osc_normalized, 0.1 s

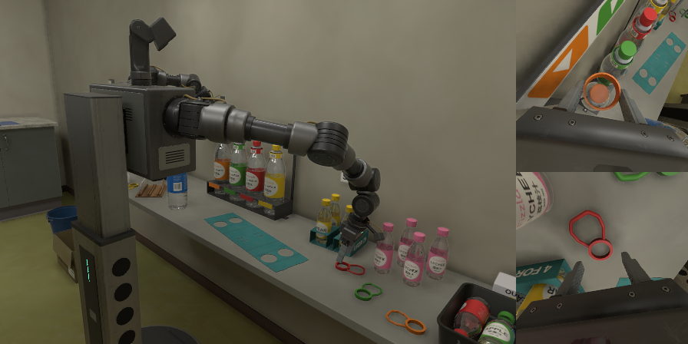R 435 -594 52, -2 24 -97, -100 -7 0, 68. L 670 257 365, 19 -57 -80, -95 -32 1, 63. Base. Camera -578 -1040 629, 74 62 -27, 65 -76 4

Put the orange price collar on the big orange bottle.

[0.003, 0.006, -0.038, 0.000, 0.000, 0.000, -0.24, -0.003, 0.004, -0.064, 0.000, 0.000, 0.000, -0.10, 0.000, 0.000, 0.000]
